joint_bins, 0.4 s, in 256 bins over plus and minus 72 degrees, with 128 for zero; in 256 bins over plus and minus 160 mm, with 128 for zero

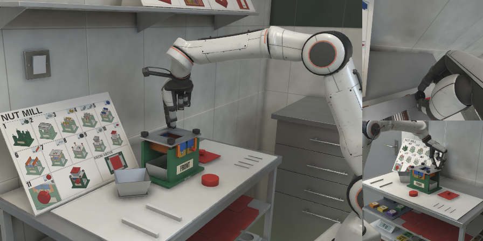R joints -13 19 81 -53 67 43, 738 61 171, 3 -3 -100, 81 -58 4, 3, tips 13 53 175, 24 90 178, 9 64 89, -14 60 80, -31 59 72. Torso joints 408. Base. Camera -190 907 530, 69 -67 -27, -69 -72 2

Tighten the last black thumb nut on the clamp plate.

127 130 125 125 134 132 0 129 128 127 128 128 128 128 128 128 128 128 128 128 128 128 128 128 128 128
